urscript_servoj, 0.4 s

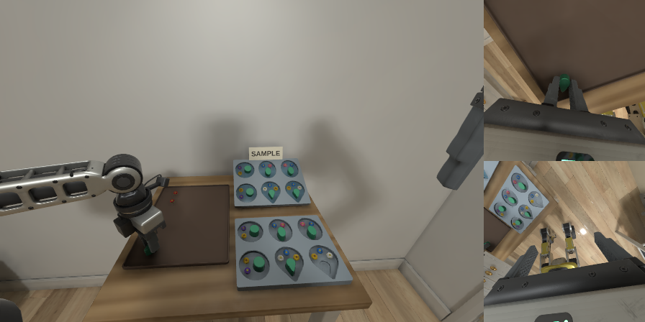R joints 140 37 -102 102 -47 101 -115, 344 -138 334, 0 0 -100, 0 -100 0, 110. L joints 110 97 -119 131 82 -85 27, 283 373 31, 0 0 -100, -12 -99 0, 20. Torso joints 331. Base. Camera 121 40 430, 78 39 -49, 44 -90 0
servoj([2.4521, 0.6461, -1.7760, 1.7803, -0.8201, 1.7609, -2.0075]) # right
rq_move(0) # right
servoj([1.9263, 1.6925, -2.0806, 2.2778, 1.4365, -1.4774, 0.4799]) # left
rq_move(209) # left
set_torso([0.331])
set_base([0.000, 0.000, 0.0000])

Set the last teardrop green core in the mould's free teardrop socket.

servoj([1.9361, 1.6964, -2.0575, 2.2823, 1.4555, -1.5043, 0.4809]) # left
rq_move(221) # left
set_base([0.000, 0.000, -0.0003])
